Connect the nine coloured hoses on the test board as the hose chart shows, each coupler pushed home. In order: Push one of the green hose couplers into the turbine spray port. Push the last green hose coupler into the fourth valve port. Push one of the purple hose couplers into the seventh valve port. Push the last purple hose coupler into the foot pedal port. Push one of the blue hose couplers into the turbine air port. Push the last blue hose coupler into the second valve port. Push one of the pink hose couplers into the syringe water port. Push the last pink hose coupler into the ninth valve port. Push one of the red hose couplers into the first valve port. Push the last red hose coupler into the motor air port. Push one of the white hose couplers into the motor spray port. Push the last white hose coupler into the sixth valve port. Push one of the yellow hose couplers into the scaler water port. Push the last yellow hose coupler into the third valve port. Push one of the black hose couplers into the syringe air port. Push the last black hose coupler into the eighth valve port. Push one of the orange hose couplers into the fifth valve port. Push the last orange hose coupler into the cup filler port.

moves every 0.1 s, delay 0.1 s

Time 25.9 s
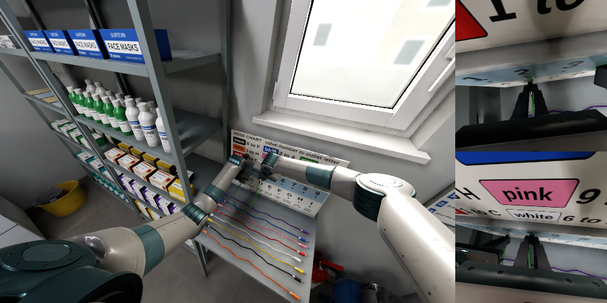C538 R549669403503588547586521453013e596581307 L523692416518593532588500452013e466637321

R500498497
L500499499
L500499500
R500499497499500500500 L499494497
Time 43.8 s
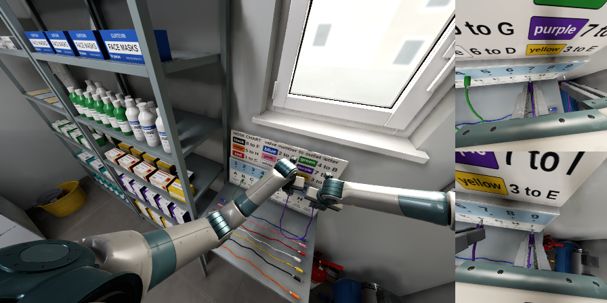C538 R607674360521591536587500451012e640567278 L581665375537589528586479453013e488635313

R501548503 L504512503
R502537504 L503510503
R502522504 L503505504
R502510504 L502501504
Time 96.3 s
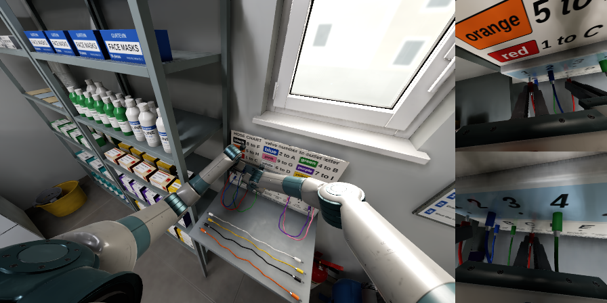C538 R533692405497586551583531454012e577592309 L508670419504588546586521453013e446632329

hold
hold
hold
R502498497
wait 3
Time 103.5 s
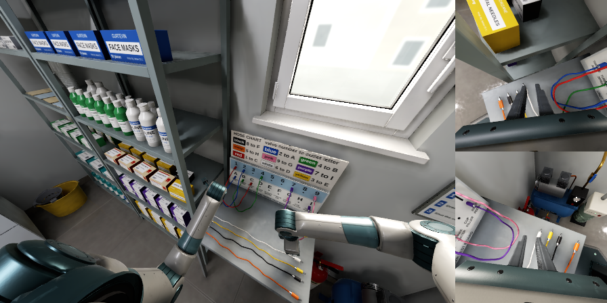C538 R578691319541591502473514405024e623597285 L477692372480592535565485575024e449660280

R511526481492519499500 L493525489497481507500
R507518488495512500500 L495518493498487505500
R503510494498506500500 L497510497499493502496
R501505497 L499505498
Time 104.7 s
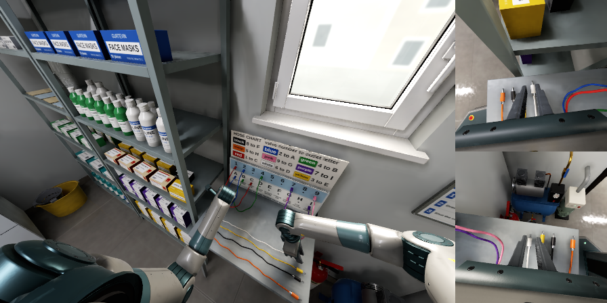C538 R582701313540590484453506412024e621605282 L474701369466591524546494589023e458660280

hold
hold
R499499500
hold
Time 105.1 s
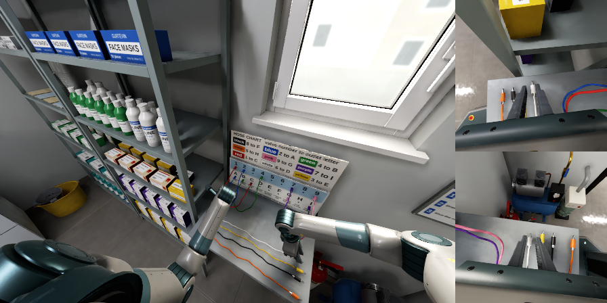C538 R582701313540590484453506412024e620605282 L474701369466591524546494589023e458660280

hold
R500500500 L500501499
R499506501501500500500 L501506500
R498514502 L503514501501500500500
R497520502502499499500 L504520501502500500500
R498523503 L504523501
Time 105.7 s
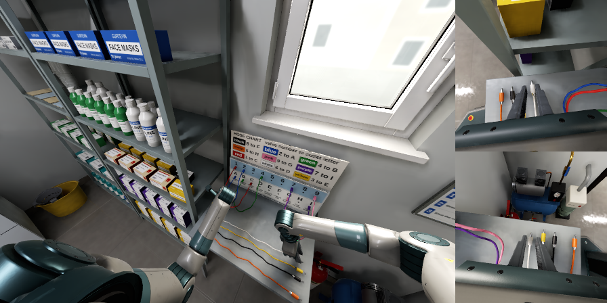C538 R582704314540590485453506412024e619606282 L475704369465591524546494589023e458660280

R498520502 L502520501
R500514501 L501514500
R499507500 L500507500
R500503499501500500476 L500503499501500500478
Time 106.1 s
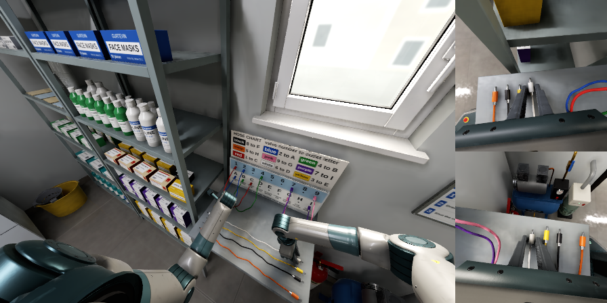C538 R581711315541590486453508412024e616610282 L476711370465590526546493589023e459660278

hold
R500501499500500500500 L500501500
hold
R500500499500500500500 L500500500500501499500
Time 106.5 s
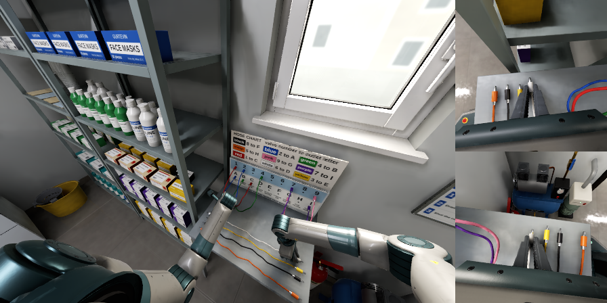C538 R581712315541590487453508412012e616611283 L476712370465590526546492589013e459660278

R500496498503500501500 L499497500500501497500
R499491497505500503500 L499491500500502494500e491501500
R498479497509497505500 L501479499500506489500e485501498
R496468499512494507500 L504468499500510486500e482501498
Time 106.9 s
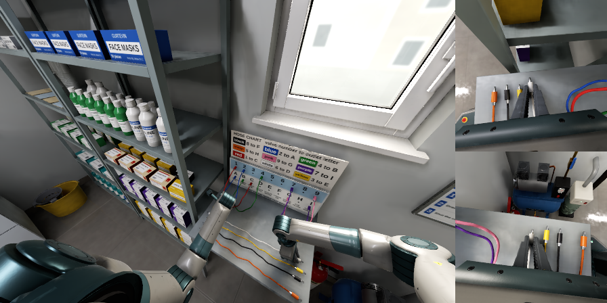C538 R581711315540591489453510412012e618610281 L476711370468591526546491588013e457660277

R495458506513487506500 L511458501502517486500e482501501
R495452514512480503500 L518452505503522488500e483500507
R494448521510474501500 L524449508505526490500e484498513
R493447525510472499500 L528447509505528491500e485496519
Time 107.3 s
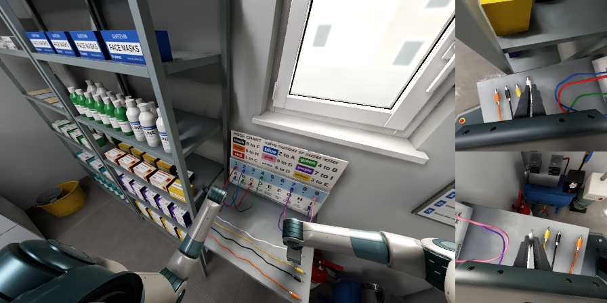C538 R580698317533594508465520409012e628602278 L479698371488594532559481578000e451661277

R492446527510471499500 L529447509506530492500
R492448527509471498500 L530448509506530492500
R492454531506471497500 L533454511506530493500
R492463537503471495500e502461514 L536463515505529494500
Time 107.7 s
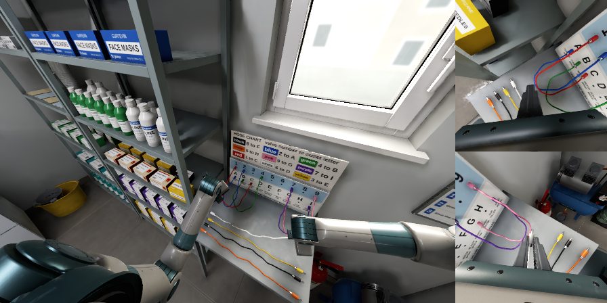C538 R577679326527591530499532405012e634589278 L490679374511591539580469551000e445659284

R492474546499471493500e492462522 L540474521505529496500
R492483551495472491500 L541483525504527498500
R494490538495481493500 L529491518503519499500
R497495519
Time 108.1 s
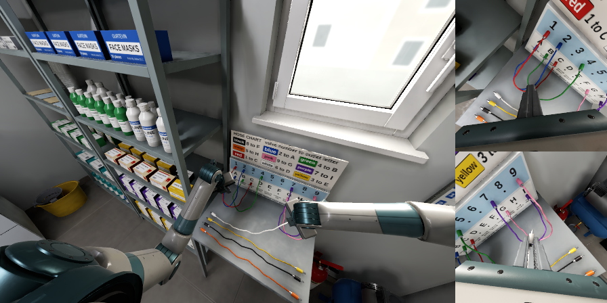C538 R574668342522589539535531411012e632576286 L503669381529588537591463518000e444655296

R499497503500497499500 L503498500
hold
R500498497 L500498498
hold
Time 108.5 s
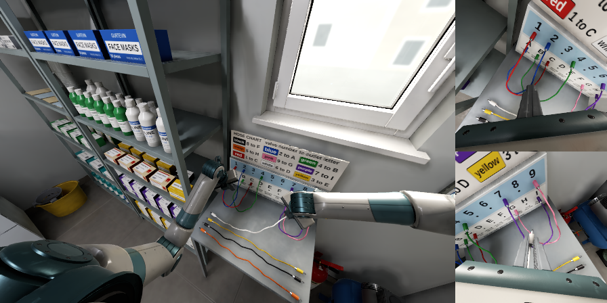C538 R574667346521590539543527414012e630573288 L507668383532588536592462510000e445653299

hold
L495505498500496502500
L489512494499491504514
R499498498 L480523489499484506509
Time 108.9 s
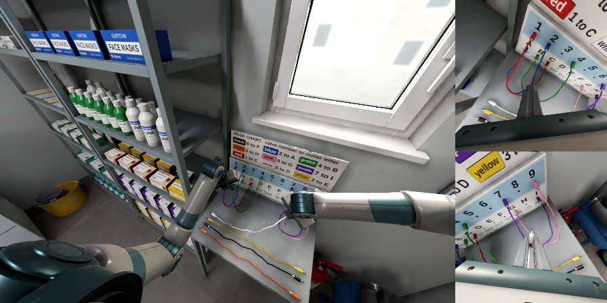C538 R574667346521590539543527414012e630573288 L507668383531588536592462511000e445653299

L472531486499477509504
L466538484498472511500
L464541483498470512509
L463542482498469513500
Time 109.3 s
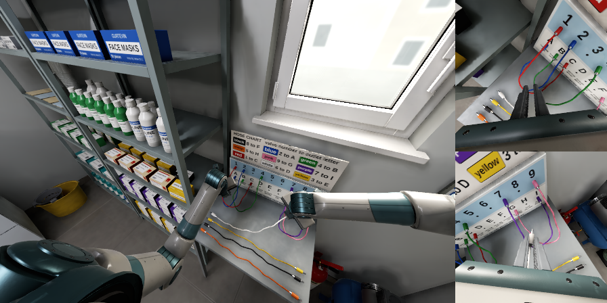C538 R574667346521590539543527414012e630573288 L498678379513591540589472534014e446657290

L463542481498469513506
L465539482498471512500
L468536482498474511500e512503487
L476527487499480509500
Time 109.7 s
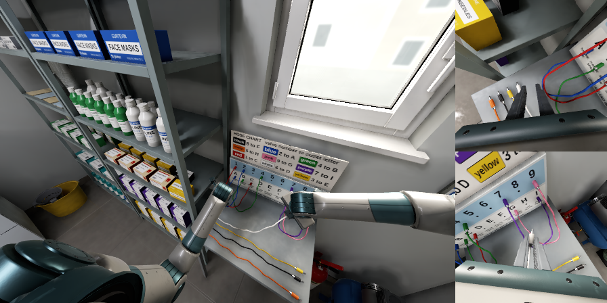C538 R574667346521590539543527414012e630573288 L485694373485592537574485566025e451660281

L484519491500487506500
L492511495500494503500
L497506497
hold
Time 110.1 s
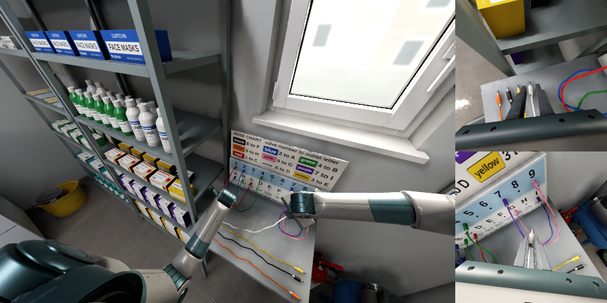C538 R574667346521590539543527414012e630573288 L478702370471590532561492579025e453660278

hold
hold
L501505497
L502512496500499500500
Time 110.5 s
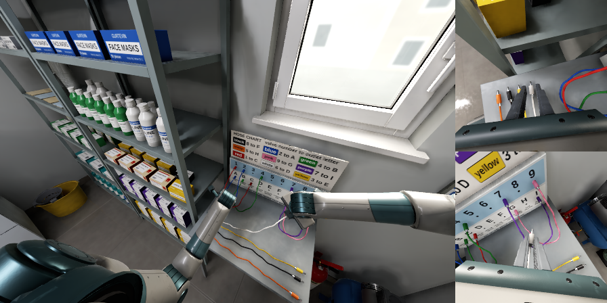C538 R574667346521590539543527414012e630573288 L478703370471590531560492579025e453660278

L503519495
L503521496
L502518497
L501512499
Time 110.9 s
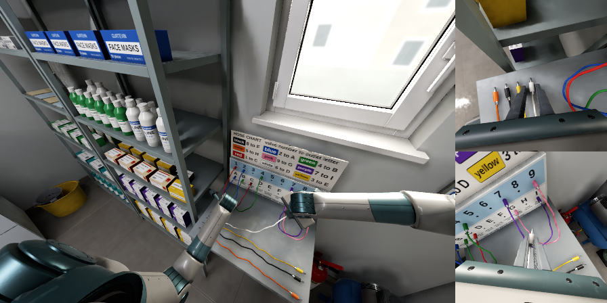C538 R574667346521590539543527414012e630573288 L480709368470590531560492580025e454661276

L500506500
hold
hold
L499501500500500499475
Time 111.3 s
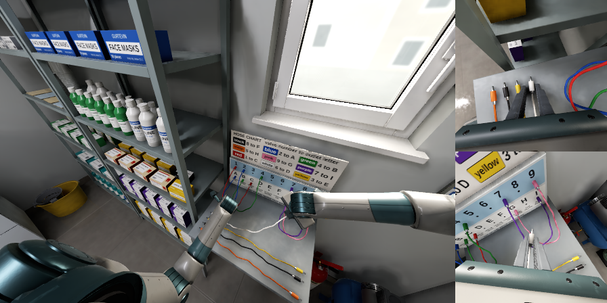C538 R574667346521590539543527414012e630573288 L480711369470590531560492580025e455661276

hold
hold
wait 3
L500496500
L500489500
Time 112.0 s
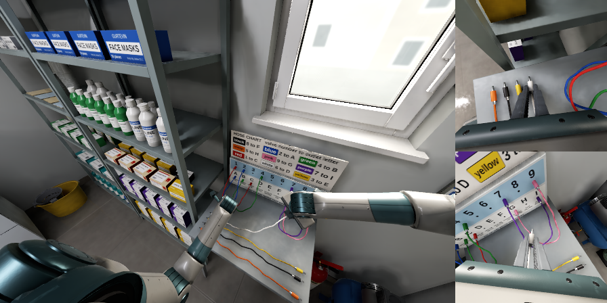C538 R574667346521590539543527414012e630573288 L480712368471591531560492580013e455661276

L502477501501503498500
L506465502501507496500e493499507
L512456504501514493500e487499509
L518451505501520489500e483498512
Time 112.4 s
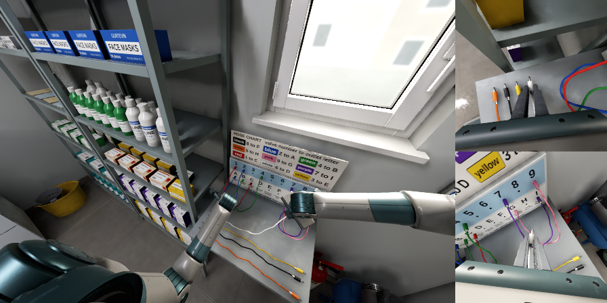C538 R574667346521590539543527414012e630573288 L481705369474591533562490578013e454661276

L522449507502525487500
L524448507502527485500
R499499500 L525447508502528485500
R499499502500498499500 L526448508502528486500
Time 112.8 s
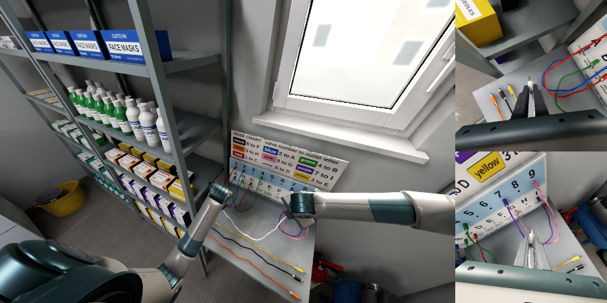C538 R574667346521590539543527414012e630573288 L488688371497592539579478558013e447660280

R498497510499494498500 L531455513502529488500
R497496520497490496500 L537463519503530491500
R495494532495485494500 L543474527504530494500
R494493540494481492500 L547481533505531496500
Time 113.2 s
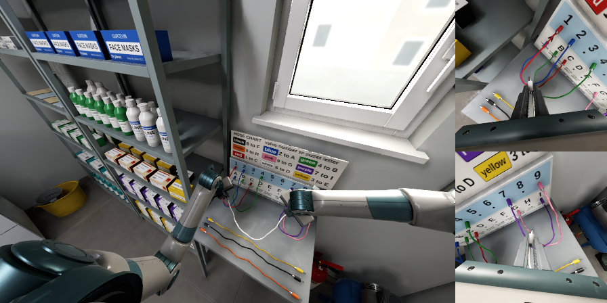C538 R573667350521590539549525417012e629571290 L499671376524590537590465526013e444657291

R493491546494477491500 L550486536506531498500
R494491547494476491500 L551487537506531498500
R494491546495477491500 L551488535506531499500
R494492544495478491500 L549490533506529499500
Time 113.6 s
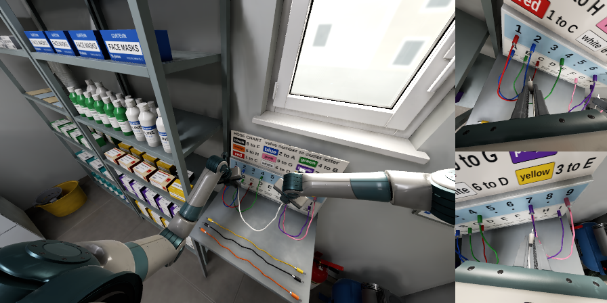C538 R571664365521590537571513431012e620565297 L517666388540587530592462489013e447649307

R495495537496482492500 L544501525505524499500
R497500528497486494500 L538515517504518499500
R500506516498492497500 L531533506503510499500
R501509508 L526545498
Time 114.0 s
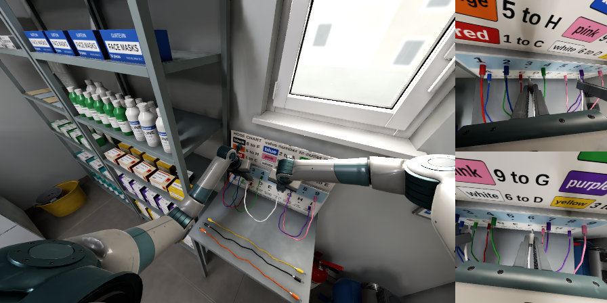C538 R569663379521591537586501449012e611562303 L533666398549585521583462459013e453640320

R502512503 L523552492
R502512502 L521553491
R503510503 L518546493500500500500
R503508504 L514535496
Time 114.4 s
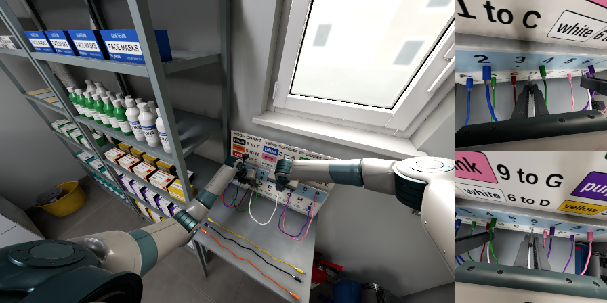C538 R570667382520591536587500451012e609565304 L541682398550584520581462455013e458642316

R502505504 L510521499
R502502504 L505510501
R502499503 L503502502
L501499502
